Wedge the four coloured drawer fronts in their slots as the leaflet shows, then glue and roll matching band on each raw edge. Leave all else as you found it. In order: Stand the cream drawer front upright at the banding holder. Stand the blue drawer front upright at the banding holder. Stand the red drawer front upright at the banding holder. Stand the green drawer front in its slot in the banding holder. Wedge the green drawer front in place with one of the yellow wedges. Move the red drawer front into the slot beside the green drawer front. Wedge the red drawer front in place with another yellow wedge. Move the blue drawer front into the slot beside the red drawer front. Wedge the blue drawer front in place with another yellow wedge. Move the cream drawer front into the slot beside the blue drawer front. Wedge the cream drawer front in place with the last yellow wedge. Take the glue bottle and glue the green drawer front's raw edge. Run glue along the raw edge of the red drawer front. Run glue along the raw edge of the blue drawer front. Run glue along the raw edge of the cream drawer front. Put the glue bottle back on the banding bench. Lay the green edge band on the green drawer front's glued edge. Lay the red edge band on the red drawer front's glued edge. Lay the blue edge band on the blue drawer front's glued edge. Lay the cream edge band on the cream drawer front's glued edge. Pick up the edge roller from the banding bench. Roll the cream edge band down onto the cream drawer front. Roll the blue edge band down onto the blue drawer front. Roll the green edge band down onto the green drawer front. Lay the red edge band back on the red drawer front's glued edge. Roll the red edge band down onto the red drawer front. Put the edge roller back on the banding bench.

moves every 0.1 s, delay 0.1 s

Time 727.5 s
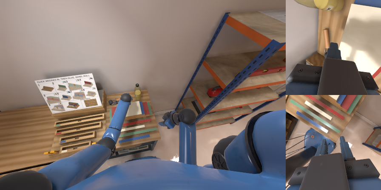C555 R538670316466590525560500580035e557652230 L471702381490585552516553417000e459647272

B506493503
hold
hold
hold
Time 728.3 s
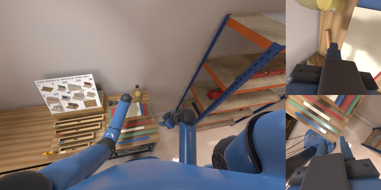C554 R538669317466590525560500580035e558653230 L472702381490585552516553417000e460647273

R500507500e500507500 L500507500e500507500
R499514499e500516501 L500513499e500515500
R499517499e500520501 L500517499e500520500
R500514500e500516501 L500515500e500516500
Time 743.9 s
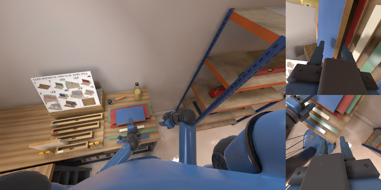C554 R538669317466590525560500580035e558653230 L481713333485553584510585448048e443654226

L500503505
L500505509501500500500
L500506511502499500500
L499506511
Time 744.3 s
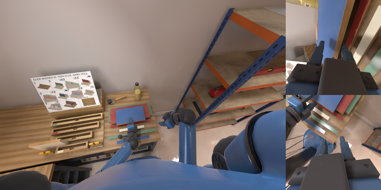C554 R538669317466590525560500580035e558653230 L481715336484552584510586449048e445654227

L499506510501500501500
L500504509502500501500
L500495506505500501500
L500485502507500501491
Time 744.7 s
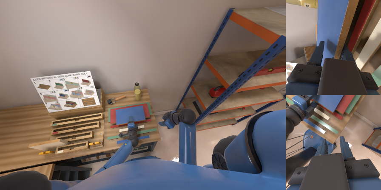C555 R538669316466590525560500580035e558653230 L481717340483549586509587452048e448655230

L500479501507500501500
L500476503505500501460
L499477505503500500460
L498480506500500500460
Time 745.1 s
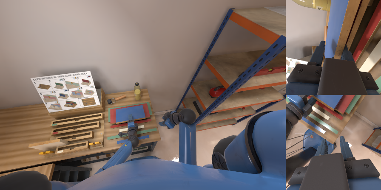C554 R538669317466590525560500580035e558653230 L480706342483541590508591460032e446655229

L498486506495500499468
L499491505491500498500
L499490506488499498500
L499488508486499497500
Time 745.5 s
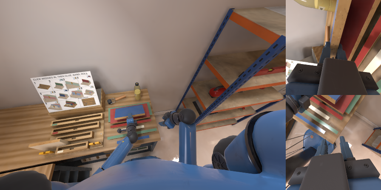C555 R538669316466590525560500580035e558653230 L480702344484550585509586451018e446655228

L498487510485500497500
L497487510484500497500
L497487507487500497500
L497486503490500497500
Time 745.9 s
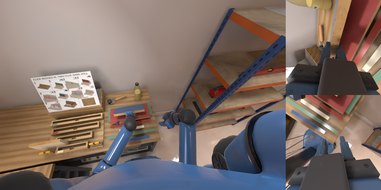C555 R538670316466590525560500580035e558653230 L479696348486571570513571431018e451655235

L496481502488500497500
L494476501486500498500
L490477494486500498500
L484480484487500497500
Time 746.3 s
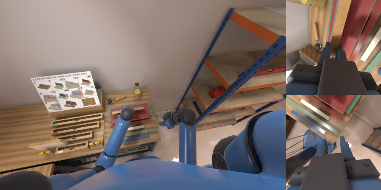C555 R538669316466590525560500580035e558653230 L477689348490584553516554417018e454655243

L478488471491500498500
L473495461494500499500
L471499455495500500500
L471499455496500500500
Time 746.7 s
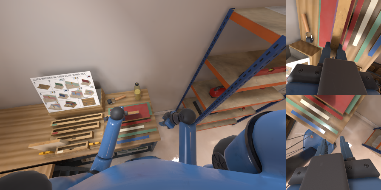C555 R538670316466590525560500580035e558653230 L465685331493592539516539410018e451655234

L471500457496499500500
L471500459496499500500
L468500462495500499500
L464499465495500499500
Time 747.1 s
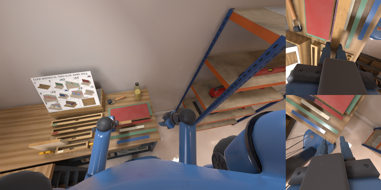C555 R538669317466590525560500580035e558653230 L454685315494594533517534407018e450654222

L460499470495499500500
L456500475495499500500
L453500481496499500500
L451500486496499500500
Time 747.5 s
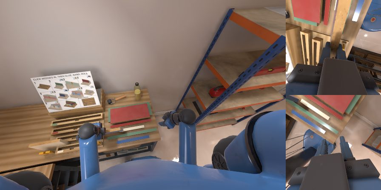C554 R538669317466590525560500580035e558653231 L433686302497597525518525405018e458652215

L450500490496500501500
L449499492496500501500
L449499492495499500500
L450499491495499500500
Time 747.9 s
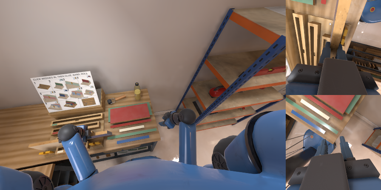C555 R538669316466590525560500580035e558652230 L414686298497598519518519403018e459654223

L460499493497500500500
L471499495498500500500
L485499498
L495498500
